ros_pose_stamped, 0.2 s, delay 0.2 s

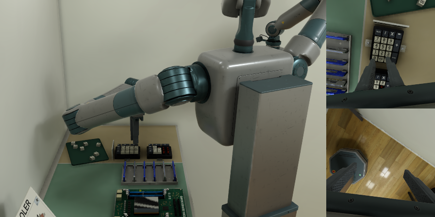R 394 -456 323, 0 0 -100, 0 -100 0, 128. L 538 182 85, -1 0 -100, 99 -12 -1, 28. Base. Camera -914 805 889, 82 -43 -38, -46 -89 2
right_pose: {position: {x: 0.3935, y: -0.4563, z: 0.3225}, orientation: {x: -1.000, y: 0.000, z: 0.001, w: 0.001}}
right_gripper: {position: 0.1280}
left_pose: {position: {x: 0.5382, y: 0.1820, z: 0.0848}, orientation: {x: -0.749, y: -0.662, z: 0.003, w: 0.001}}
left_gripper: {position: 0.0280}
base: {forward: 0.0000, left: 0.0000, turn_left: 0.000}

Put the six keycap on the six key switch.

right_pose: {position: {x: 0.3933, y: -0.4560, z: 0.3223}, orientation: {x: -1.000, y: 0.000, z: 0.001, w: 0.001}}
left_pose: {position: {x: 0.5877, y: 0.2961, z: 0.0840}, orientation: {x: -0.647, y: -0.762, z: 0.003, w: 0.000}}
